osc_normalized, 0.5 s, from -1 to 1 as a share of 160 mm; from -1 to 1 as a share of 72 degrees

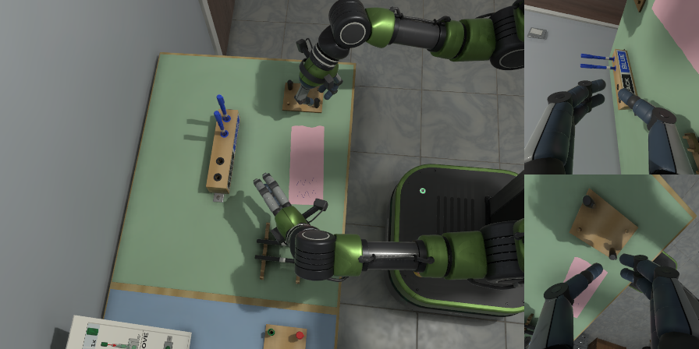R 516 -136 70, 0 0 -100, -77 -64 0, 24, tips 0 -21 146, 12 19 146, -12 19 146. L 608 108 105, 59 -77 -24, -18 16 -97, 18, tips 0 18 146, 12 -17 147, -12 -17 146. Base. Camera 481 443 1145, 12 -32 -94, -99 -12 -9

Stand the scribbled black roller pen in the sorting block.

[0.000, 0.000, 0.000, 0.000, 0.000, 0.000, 0.63, 0.000, 0.000, 0.000, 0.000, 0.000, 0.000, 0.000, 0.000, 0.000, -0.215, 0.330, -0.099, 0.507, 0.048, -0.186, 0.72, 0.000, 0.000, 0.000, 0.000, 0.000, 0.000, 0.000, 0.000, 0.000, 0.000, 0.000, 0.000]
